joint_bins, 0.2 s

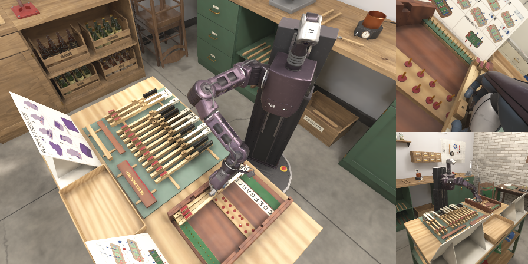R joints 104 26 -123 102 58 -72 112, 552 -99 54, 1 -1 -100, 91 -42 2, 24, tips 13 15 90, 13 67 91, 5 37 60, -9 35 52, -18 33 48. Torso joints 565. Base. Camera 967 8 967, -56 -27 -78, -44 90 0

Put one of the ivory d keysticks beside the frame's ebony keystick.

129 128 128 128 129 128 127 98 128 128 128 128 127 128 128 128 128 128 128 129 128 128 128 128 128 128 128
